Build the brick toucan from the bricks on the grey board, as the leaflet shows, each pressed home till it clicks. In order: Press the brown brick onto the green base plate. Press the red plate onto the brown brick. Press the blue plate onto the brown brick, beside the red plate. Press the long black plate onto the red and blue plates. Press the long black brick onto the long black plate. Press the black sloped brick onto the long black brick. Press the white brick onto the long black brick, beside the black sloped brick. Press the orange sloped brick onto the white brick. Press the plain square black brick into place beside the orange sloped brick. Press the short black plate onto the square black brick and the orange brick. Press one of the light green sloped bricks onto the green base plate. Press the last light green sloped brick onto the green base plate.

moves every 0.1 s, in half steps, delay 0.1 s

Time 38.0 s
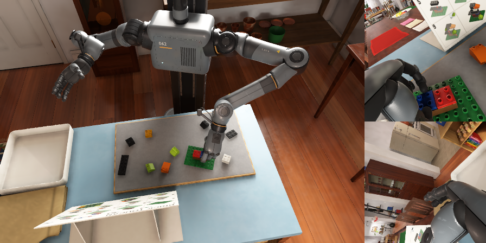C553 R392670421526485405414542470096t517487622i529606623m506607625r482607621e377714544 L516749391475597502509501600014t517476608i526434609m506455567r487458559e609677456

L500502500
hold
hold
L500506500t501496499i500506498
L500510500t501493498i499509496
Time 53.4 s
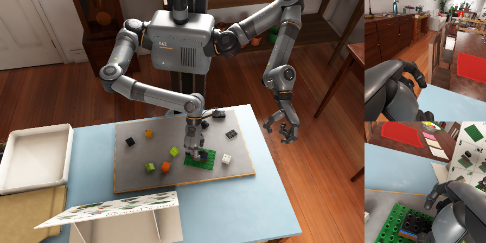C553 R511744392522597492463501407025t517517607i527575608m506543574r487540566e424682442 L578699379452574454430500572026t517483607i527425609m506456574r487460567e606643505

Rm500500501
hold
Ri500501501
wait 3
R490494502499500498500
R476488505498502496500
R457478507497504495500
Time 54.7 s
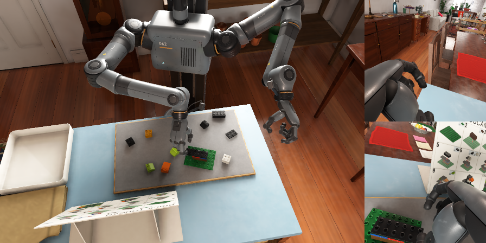C553 R496735394529595487459500409025t517517607i527576609m506543575r487540567e410679447 L578699379452574454430500572026t517483607i527425609m506456574r487460567e606643505

R410452515493508485500
R410452515493508485500
R411454517494506487500
R410452515494506487500
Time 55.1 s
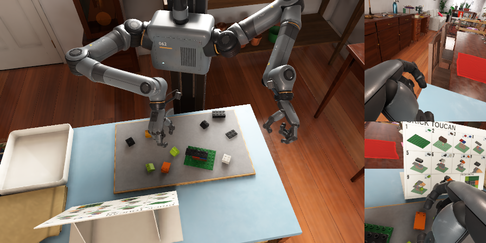C553 R477725397538591481454500411025t517517607i527576609m506543575r487540567e389674460 L577699379452574454430500572026t517483607i527425609m506456574r487460567e606643505

R408452516494506487500
R408452516494508487500
R412454515492508488500
R420458513493506490500
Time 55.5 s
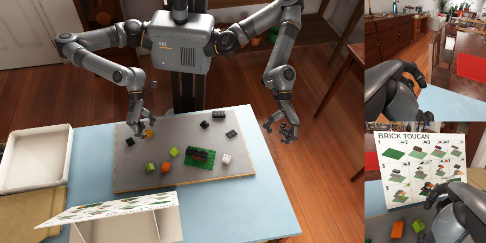C553 R457714401545585474450500414025t517517607i527576609m506543575r487540567e374670480 L577699379452574454430500572026t517483607i527425609m506456574r487460567e606643505

R433464512496504491500
R453474509497504493500
R469484505497502495500
R486492502
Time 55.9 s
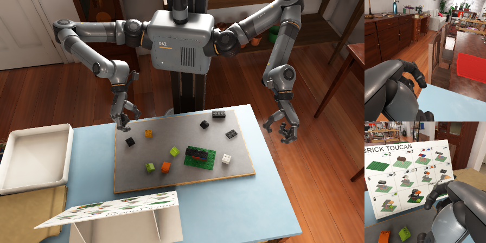C553 R445707403549581469447500415025t517517607i527576609m506543575r487540567e369665498 L577699379452574454430500572026t517483607i527425609m506456574r487460567e606643505

hold
hold
hold
R504500500
R520494504500498500500
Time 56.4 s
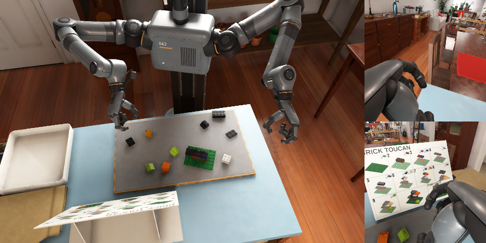C553 R444707403550581469447500415025t517517607i527576609m506543575r487540567e368664500 L578699379452574454430500572026t517483607i527425609m506456574r487460567e606643505

R547486511501494497500
R578478521504490494500
R605470535506486493500
R624462553506482495500e525510422
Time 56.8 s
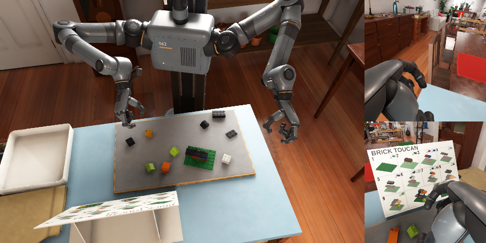C553 R453704405553580472450503413025t517517607i527576609m506543575r487540567e369665495 L577699379452574453430500572026t517483607i527425609m506456574r487460567e606643505

R633458573507480497500e537510410
R633456591508478498500e547506406
R623458604507476501500e556500408
R604464610505476502500e561496419
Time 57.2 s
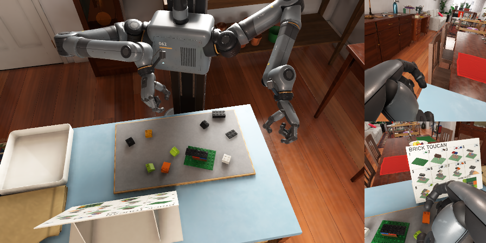C553 R481695420558580484463508407025t517517607i527576609m506543575r487540567e377666476 L577699379452575453430500572026t517483607i527425609m506456574r487460567e606643505

R585470612504478505500e567490427
R568476608503480505500e567488436
R547482591501482506500e560492450
R532488573500486504500e550496461
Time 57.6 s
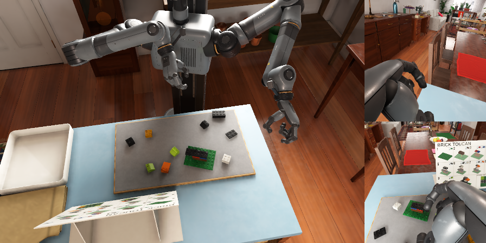C553 R500689444557582496478510403025t517517607i527576609m506543575r487540567e391664460 L578699379452574453430500572026t517483607i527425609m506456574r487460567e606644505

R519494551502492504500e537494474
R507496525501496502500e518498487
R502498508
R501500502500498500500
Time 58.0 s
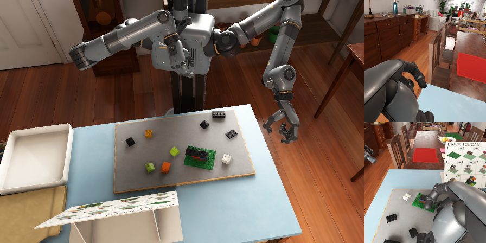C553 R504687456555584499484509402025t517517607i527576609m506543575r487540567e400663454 L578699379452574453430500572026t517483607i527425609m506456574r487460567e606643505

hold
hold
B498500502
B491500513
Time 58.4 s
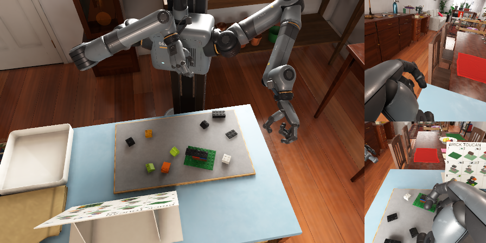C553 R505687456554584500485509402025t517517607i527576609m506543575r487540567e400663454 L578699379452574454430500572026t517483607i527425609m506456574r487460567e606643505

B482500528
L503498507 B477499537
L507496510 B481499531
hold
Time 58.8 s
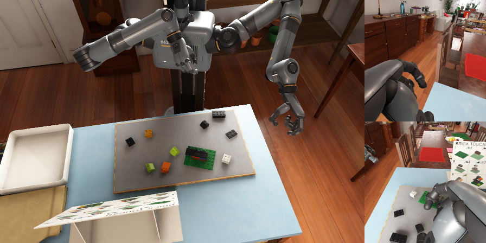C553 R510687462555584504492510401025t517517607i527576609m506543575r487540567e406663454 L588700390455575451426500567026t517483607i527425609m506456574r487460567e608643518

L494502492
hold
hold
L503498505
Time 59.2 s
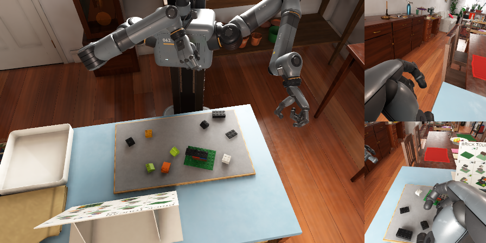C553 R512687464554584505494510401025t517517607i527576609m506543575r487540567e408663454 L591700394456575450424500565026t517483607i527425609m506456574r487460567e609643523

hold
R500500500
hold
hold
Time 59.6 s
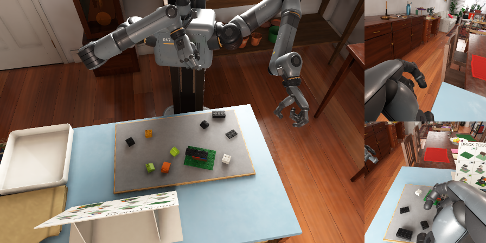C553 R512687466554584504494509401025t517517607i527576609m506543575r487540567e408663454 L591699395456574449424500565026t517483607i527425609m506456574r487460567e609643523

hold
Rt500500501
Rt500497505i500504506
Rt500489513i501515514
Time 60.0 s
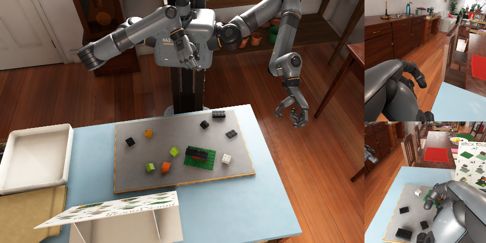C553 R512687465554584505494509401025t517517607i527576609m506543575r487540567e408663454 L591699395456574449424500565026t517483607i527425609m506456574r487460567e609643523

Rt500477515i502524514
Rt500474509i502523507
hold
Ri500505499
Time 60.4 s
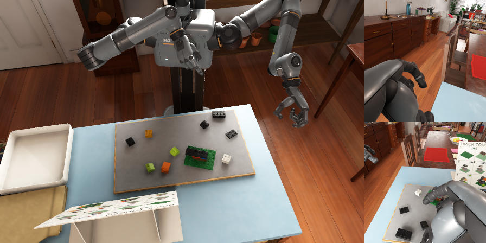C553 R512687465554584505494509401059t517496623i528600625m506543575r487540567e408663454 L591700395456574450424500565026t517483607i527425609m506456574r487460567e609643523

Rt500497499
hold
hold
R505510497t500510501i499491501
R512522492t500516502i499485502
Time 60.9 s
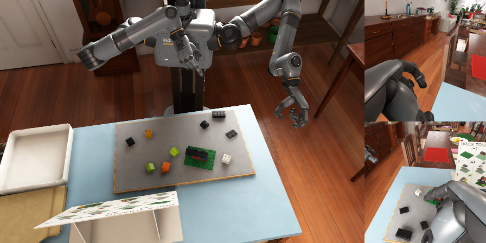C553 R512687465554584505494509401069t517488622i529605624m506543575r487540567e408663454 L591699395456574450424500565026t517483607i527425609m506456574r487460567e609643523

R520540486500502500500t500517501i499485501
R528558480500504500500t500514500i499488500
R537576480500504500500t500512500i499490500
R542586481500504500500t500506500i499489500
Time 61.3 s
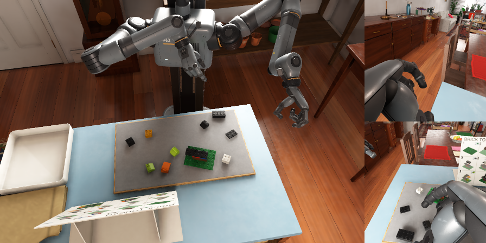C553 R517697462554584504492509401041t517507623i527587625m506543575r487540567e411666452 L591699395456574450424500565026t517483607i527425609m506456574r487460567e609643523

R541590483500506500500t500506500i499490500
R541594488500506500500i500496500
R541594488500506500500t500502500i500497500
R541594488t500502500e548546484
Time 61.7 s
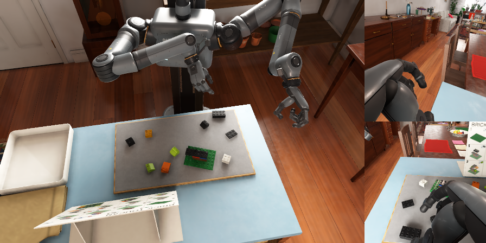C553 R526717458554584502489510401029t517514623i526577625m506543575r487540567e420672447 L591699395456575450424500565026t517483607i527425609m506456574r487460567e609643523

R536584488497504499500t500499500i500498499e541546490
R530570488497504499500t500504500i500494499m500500499r500500499
R523550492500504500500t500502500i500501500m500501500r500500501
R514532496i500502500r500500501
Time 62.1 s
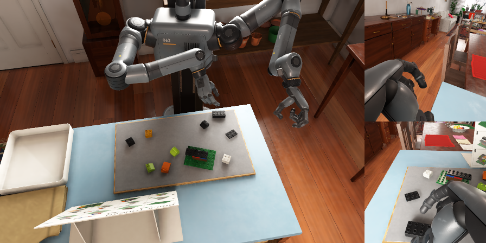C553 R533734456554584500486509401025t517516623i526573624m506543575r487540566e430681445 L591700395456574450424500565026t517483607i527425609m506456574r487460567e609643523

R505514497r500500501
Ri500501500
hold
hold
R500508496
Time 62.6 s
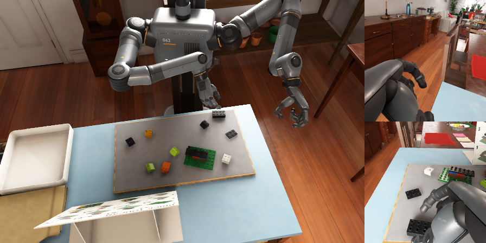C553 R535737455554584500486509401026t517517623i526576625m506544575r487540567e432683445 L591699395456574450424500565026t517483607i527425609m506456574r487460567e609643523

R500520491
R500534487
R501540484
R501542484
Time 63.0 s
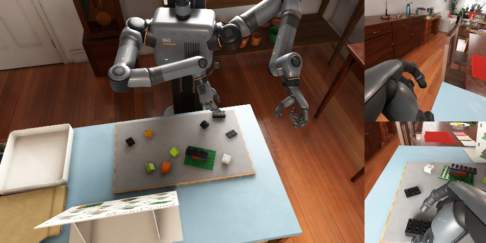C553 R535742453554584500486509401026t517517623i526576625m506544575r487540567e432685445 L591699395456574450424500565026t517483607i527425609m506456574r487460567e609643523

R500540487t500503500i500498500
R500534491t500505500i500495500
R500528496
R499518498t500504500i500496500
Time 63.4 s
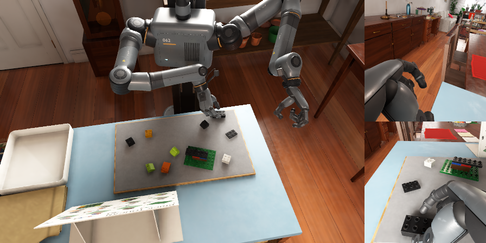C553 R535750451554584500486509401022t517520623i526573625m506544575r487540567e432689445 L591700395456574450424500565026t517483607i527425609m506456574r487460567e609643523

R500510500t500504500i500496500
Ri500496500
Rt500504500i500496500
Rt499500500i500499500
Rt500507498i499493498m500500499r500500498
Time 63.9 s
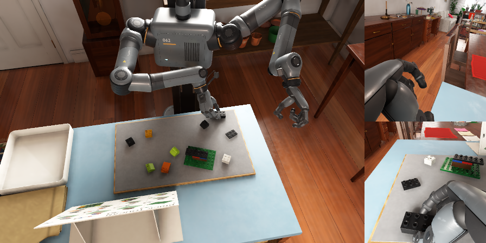C553 R535752450554584500486509401016t517524624i525569625m506544575r487540567e432690446 L591699395456574450424500565026t517483607i527425609m506456574r487460567e609643523

Rt501514497i499487496m500500497r500500497
Rt502518495i499483494
Ri499484495m500500497r500500497
Rt503517496i499483495m500500497r500500497
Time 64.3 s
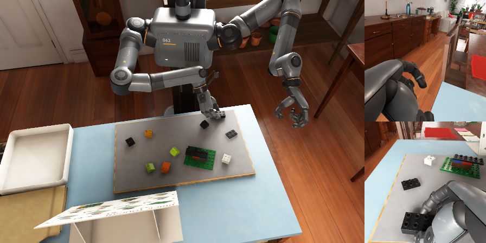C553 R535752450554584500486509401014t516525623i525567624m506544573r487540565e432690446 L591700395456574450424500565026t517483607i527425609m506456574r487460567e609643523

Rm500500497r500500497
R498494501t504517496m500500497r500500497
R497486499m500500497r500500497
R494472487
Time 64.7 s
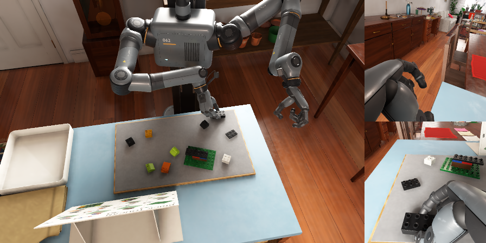C553 R535752451554584500486509401013t515526623i525567624m506544569r487540561e432689446 L591700395456574450424500565026t517483607i527425609m506456574r487460567e609643523

R488460475500504500500m500500497r500501497
R481448458500506500500
R474444444500508500500
R470448430502510499500m500501498r500501499e453474509
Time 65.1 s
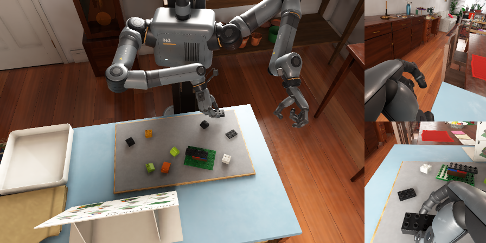C553 R533744445554584499483509402013t516526623i525567625m506544566r487541558e428685446 L591700395456574450424500565026t517483607i527425609m506456574r487460567e609643523

R466456423502510499500e452482511
R463470416502510499500
R460484413500512500500
R458494409500514500500
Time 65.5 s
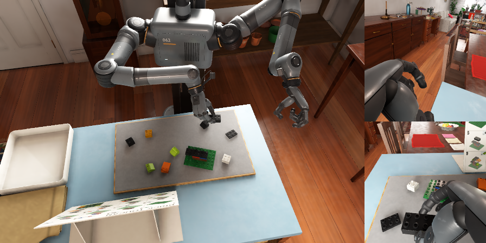C553 R526734429554584496476511403014t516526623i525567625m506545564r487542557e418680448 L591700395456574450424500565026t517483607i527425609m506456574r487460567e609643523

R460500410502512499500
R460506408502512499500
R458510409500514500500
R463514420500512500500t505517496r500501500
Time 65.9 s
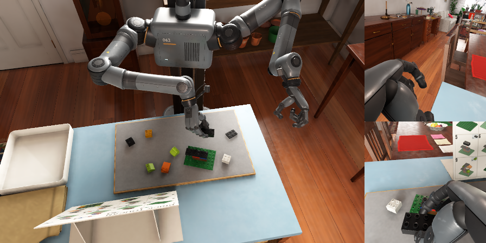C553 R517734409554584491467512406014t516526623i525567625m506545564r487542557e412679450 L591699395456574449424500565026t517483607i527425609m506456574r487460567e609643523

R469514433500510500500
R478510453500508500500
R486506469
R493502485500502500500
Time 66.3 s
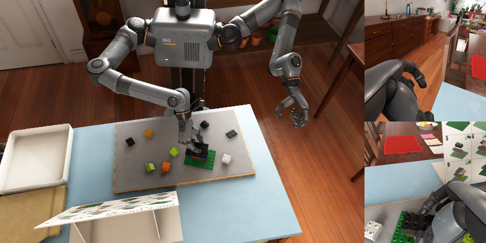C553 R510737394553584488460512409014t517526623i525567625m506545564r486543557e411681451 L591700395456574450424500565026t517483607i527425609m506456574r487460567e609643523

hold
hold
hold
R503506501
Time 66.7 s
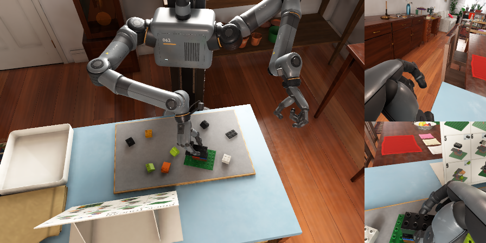C553 R509737393553584488459512409014t517525623i525567625m506545564r486543557e411681451 L591699395456574450424500565026t517483607i527425609m506456574r487460567e609643523

R505512502498498501500
R505516502
R504514503498498501500
R503512501
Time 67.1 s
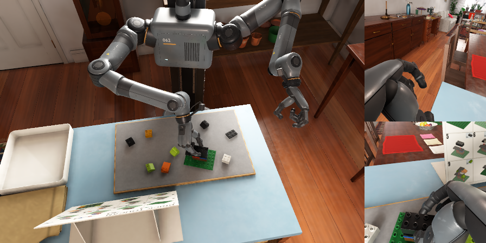C553 R510740393553584487460511409014t517525623i525567625m506545564r486543557e412682450 L591700395456574450424500565026t517483607i527425609m506456574r487460567e609643523

R502506499
R499504498
hold
R499502498
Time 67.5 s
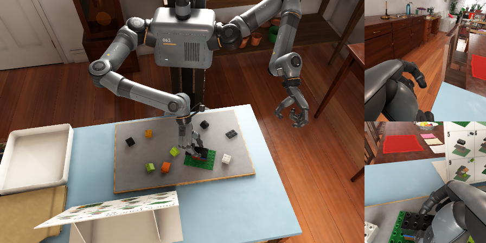C553 R510741393553584487461511409014t517525623i525567625m506545564r486543557e412683450 L591700395456574450424500565026t517483607i527425609m506456574r487460567e609643523

R501502497
hold
R500502500
hold
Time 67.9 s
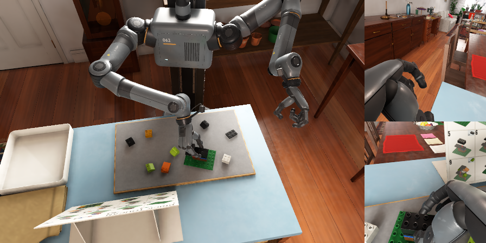C553 R510742392553584487461511409014t517525623i525567625m506545564r486543557e412683450 L591700395456574450424500565026t517483607i527425609m506456574r487460567e609643523

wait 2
R498504501t505527491i498474490
R498510501t505533487i497468485
R500514500t506534487
R500520500t506535486i497466484
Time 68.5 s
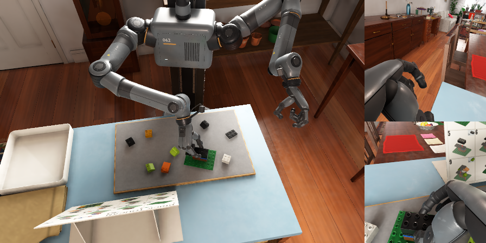C553 R510742392553584487461511409013t517526623i525567624m506545564r486543557e412683450 L591699395456574449424500565026t517483607i527425609m506456574r487460567e609643523

R498524501
R498530501
Rt504534486
hold
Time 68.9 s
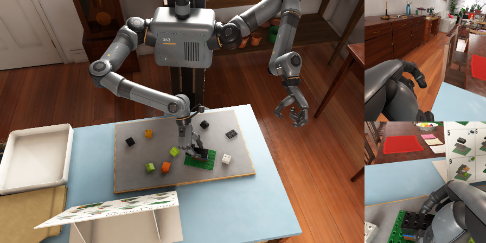C553 R510743392554583486461510409013t517526623i525567624m506545564r486543557e412684450 L591699395456574449424500565026t517483607i527425609m506456574r487460567e609643523

hold
R498512501t503527491i498474490
R498502501t501509498i499491498
R500502500t500499500i500501500
Rt500499500
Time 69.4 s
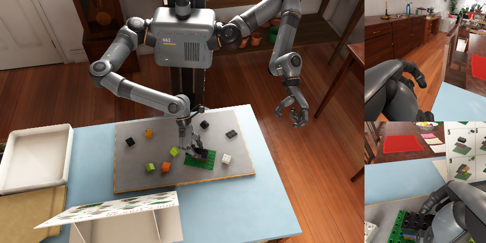C553 R510743392553584487461511409013t517526623i525567625m506545564r486543557e412684450 L591700395456574449424500565026t517483607i527425609m506456574r487460567e609643523

Rt500499500i500502500
Rt500498500i500501500
Rt501493500i501505500m500499502r500499501
Rt501492500i501508500m500499505r500499505
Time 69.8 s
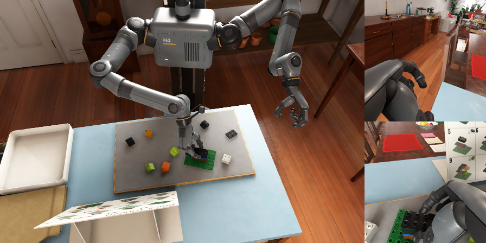C553 R510743392553584487461511409017t517524623i526570625m506545564r486543557e412684450 L591699395456574450424500565026t517483607i527425609m506456574r487460567e609643523

Rt500494500i500506500m500500506r500497507
Ri500502500m500500506r500498507
R500494500t499500500m500500505r500499505
R500484500m500499505r500500503
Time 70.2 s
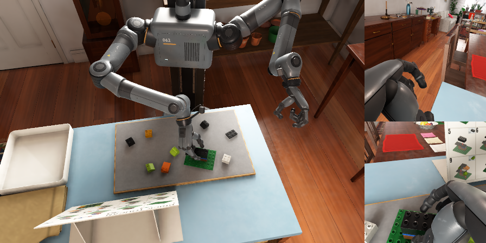C553 R510743392553584487461511409027t517517623i526577625m506545570r487540563e412684450 L591699395456574450424500565026t517483607i527425609m506456574r487460567e609643523

R498470501
R499454503500498500500r500500501
R500448509500494500500
R502454519499488498500
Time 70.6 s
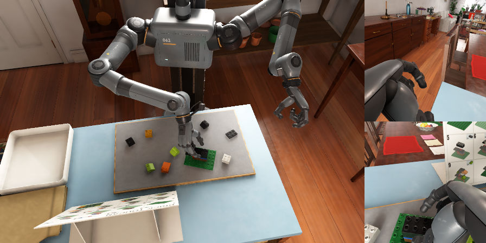C553 R510737393553584487461511409026t516517623i526576625m506544575r487540566e411681450 L591700395456574450424500565026t517483607i527425609m506456574r487460567e609643523

R502472532499482498500
R503492545498474496500
R503508554498468496500
R503518558500466496500
